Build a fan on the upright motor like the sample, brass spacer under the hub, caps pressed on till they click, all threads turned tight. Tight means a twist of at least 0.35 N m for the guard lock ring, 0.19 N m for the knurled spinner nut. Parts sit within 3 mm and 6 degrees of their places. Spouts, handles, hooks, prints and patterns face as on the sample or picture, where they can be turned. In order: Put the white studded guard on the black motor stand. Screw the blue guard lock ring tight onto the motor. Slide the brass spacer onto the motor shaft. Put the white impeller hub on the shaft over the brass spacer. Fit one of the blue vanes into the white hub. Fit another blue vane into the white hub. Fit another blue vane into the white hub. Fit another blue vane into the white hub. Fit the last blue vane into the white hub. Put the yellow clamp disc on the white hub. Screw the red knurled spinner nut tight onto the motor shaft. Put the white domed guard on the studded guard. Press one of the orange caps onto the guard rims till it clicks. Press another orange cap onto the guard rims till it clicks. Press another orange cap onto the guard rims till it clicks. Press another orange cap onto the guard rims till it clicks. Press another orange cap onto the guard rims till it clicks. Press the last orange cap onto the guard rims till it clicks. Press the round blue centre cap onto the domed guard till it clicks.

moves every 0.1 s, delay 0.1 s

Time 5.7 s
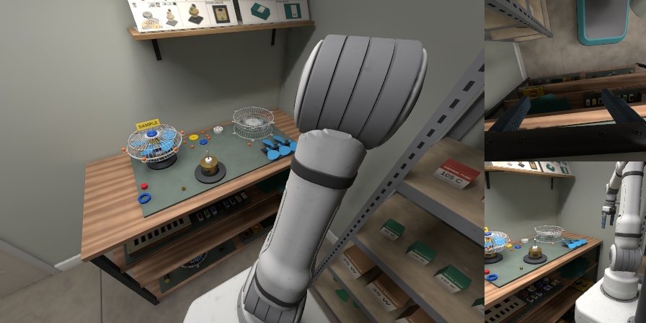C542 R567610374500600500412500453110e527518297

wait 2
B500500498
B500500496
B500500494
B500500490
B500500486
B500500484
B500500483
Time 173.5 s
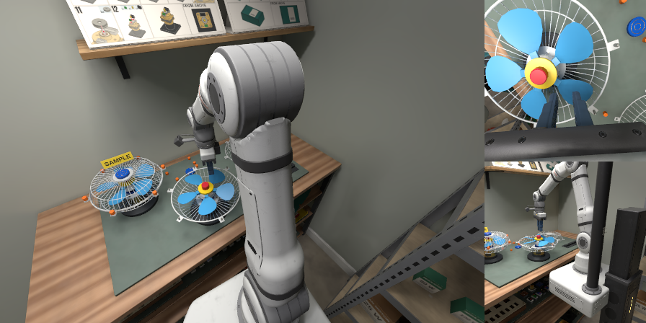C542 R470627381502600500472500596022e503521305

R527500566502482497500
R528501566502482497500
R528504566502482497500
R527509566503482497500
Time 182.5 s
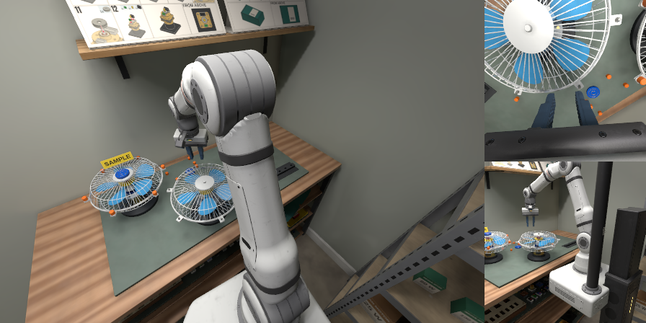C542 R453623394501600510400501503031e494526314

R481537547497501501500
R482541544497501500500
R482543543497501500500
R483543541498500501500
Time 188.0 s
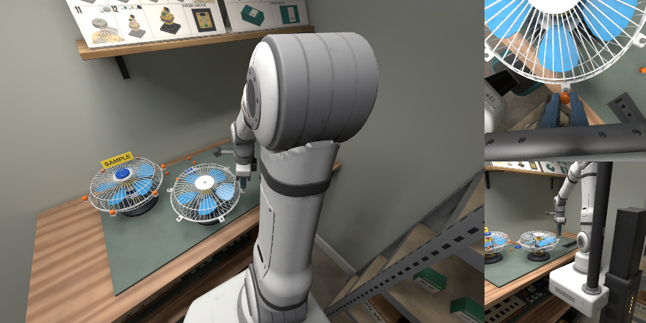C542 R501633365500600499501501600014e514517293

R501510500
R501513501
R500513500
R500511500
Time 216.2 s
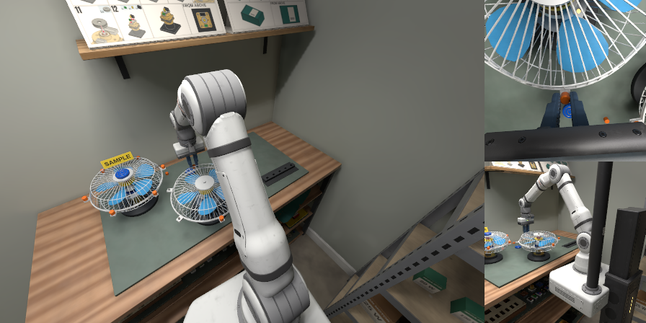C542 R446640397500600501413501450014e487535327

hold
hold
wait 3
R500491500
R499484502500500500507
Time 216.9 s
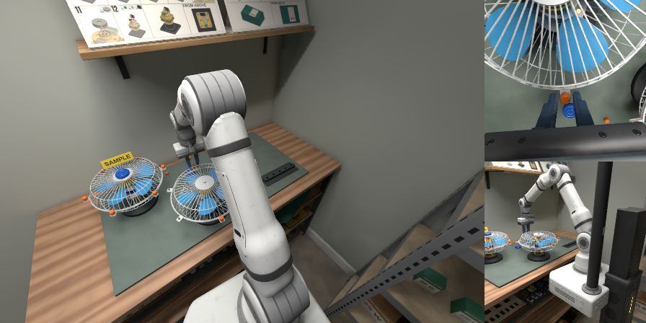C542 R446640397500600501413501450023e487535327

R494484512501498501500
R489492525502495501500
R483507540502492501500
R479519550502491502500
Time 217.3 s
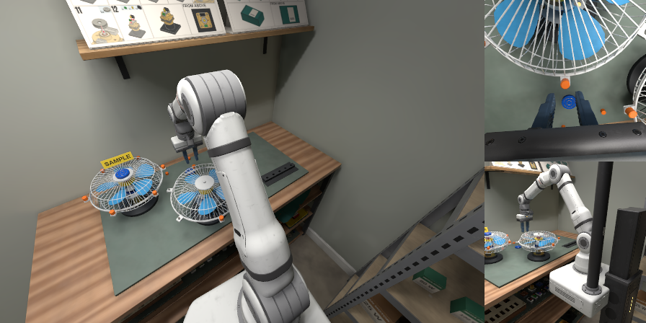C542 R444634402499600502415501447030e486536328

R477526554502490502500
R477527554503489502500
R477526554503489503500
R478526553503490503500
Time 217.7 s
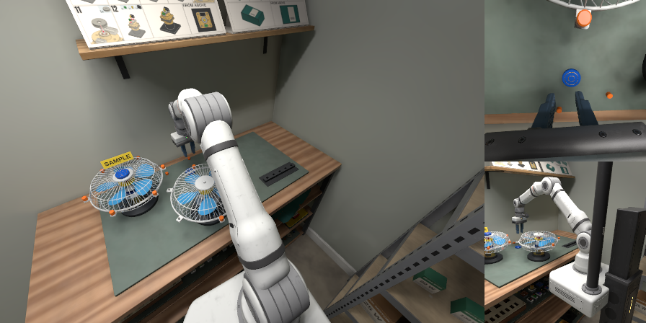C542 R435644424497600504424500435030e479553345

R481527547503491502500
R484527536502493502500
R489523521502496502500
R495519509
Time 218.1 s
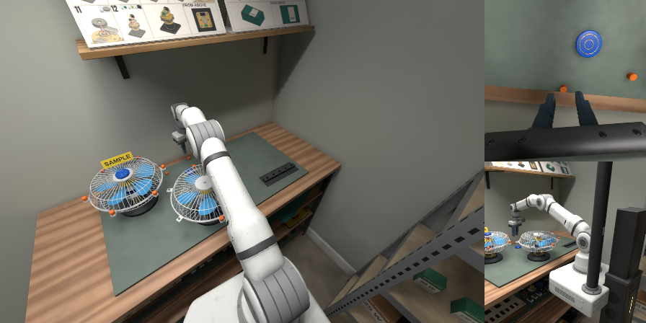C542 R427655443493600506433500426030e473579358

R498510502501499500500
hold
hold
hold
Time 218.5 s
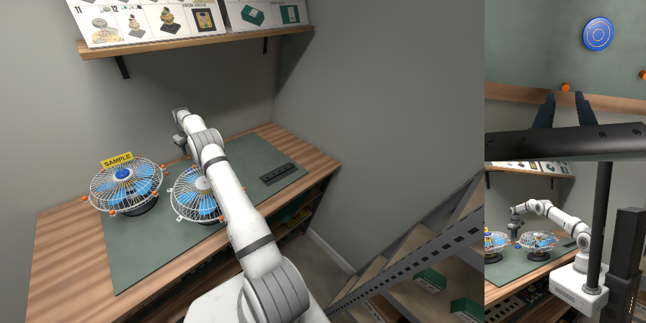C542 R425660446492599507434500425030e472585360

hold
hold
R499508500
R499516500
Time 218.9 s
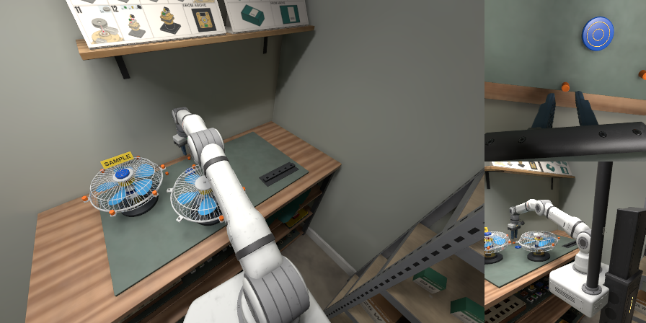C542 R425661446492599507434500425030e472584360

R498521501
R498520501500501500500
R499517501
R499512501
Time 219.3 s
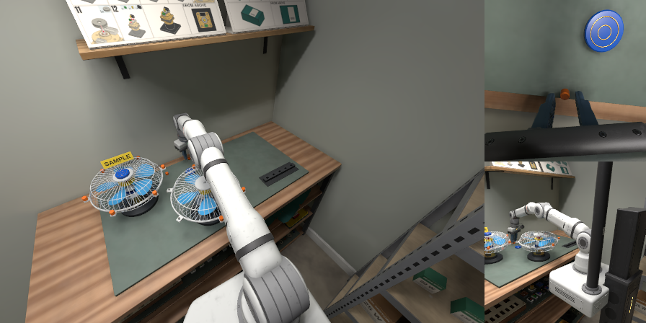C542 R425669446492599507434500425030e471589361

R500506500
hold
R500499500
R500500500500500500470
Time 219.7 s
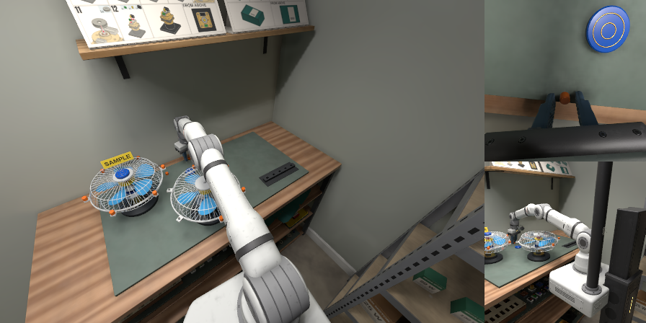C542 R424671446492599507433500425030e471591362

hold
hold
hold
hold
